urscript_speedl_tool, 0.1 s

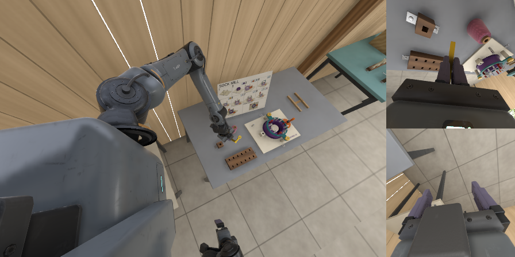R 127 735 -234, 0 100 0, 17 0 -98, 94. L 244 822 264, 47 88 -1, 64 -33 69, 11. Base. Head 80 68. Camera 955, 0 93 37, 100 0 0

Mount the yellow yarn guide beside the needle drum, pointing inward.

speedl(in_tool([0.000, 0.000, 0.000, 0.00, 0.00, 0.00]), a=5) # right
rq_move(0) # right
speedl(in_tool([-0.058, 0.215, 0.049, 0.69, -0.93, -0.30]), a=5) # left
rq_move(254) # left
set_base([0.000, 0.000, 0.00])
set_head([0.00, 0.00])
